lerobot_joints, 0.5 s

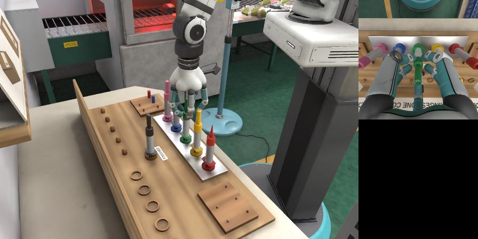R joints -23 36 119 0 26 -36, 472 179 141, 0 -1 -100, 51 86 -1, 30, tips 0 -23 147, 22 -7 147, 14 18 147, -13 18 147, -22 -7 146. Torso joints 789. Base. Camera 554 879 588, -7 -82 -56, -100 8 1
{"j1.pos": -23.4, "j2.pos": 35.7, "j3.pos": 118.5, "j4.pos": -0.5, "j5.pos": 25.9, "j6.pos": -35.5, "grip.pos": 19, "thumb_x.pos": 0.0, "thumb_y.pos": -22.8, "thumb_z.pos": 146.6, "index_x.pos": 22.3, "index_y.pos": -7.5, "index_z.pos": 146.8, "middle_x.pos": 14.0, "middle_y.pos": 18.3, "middle_z.pos": 146.9, "ring_x.pos": -13.5, "ring_y.pos": 18.5, "ring_z.pos": 146.8, "little_x.pos": -22.2, "little_y.pos": -7.1, "little_z.pos": 146.4, "t1.pos": 789.0, "forward.pos": 0.0, "left.pos": 0.0, "turn_left.pos": 0.0}

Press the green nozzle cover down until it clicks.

{"j1.pos": -23.5, "j2.pos": 44.1, "j3.pos": 116.0, "j4.pos": -0.6, "j5.pos": 19.8, "j6.pos": -35.3, "grip.pos": 19, "thumb_x.pos": 0.0, "thumb_y.pos": -22.6, "thumb_z.pos": 146.6, "index_x.pos": 22.2, "index_y.pos": -7.5, "index_z.pos": 146.9, "middle_x.pos": 13.9, "middle_y.pos": 18.5, "middle_z.pos": 147.0, "ring_x.pos": -14.4, "ring_y.pos": 19.4, "ring_z.pos": 146.4, "little_x.pos": -22.5, "little_y.pos": -7.3, "little_z.pos": 146.6, "t1.pos": 788.9, "forward.pos": 0.0, "left.pos": 0.1, "turn_left.pos": 0.0}
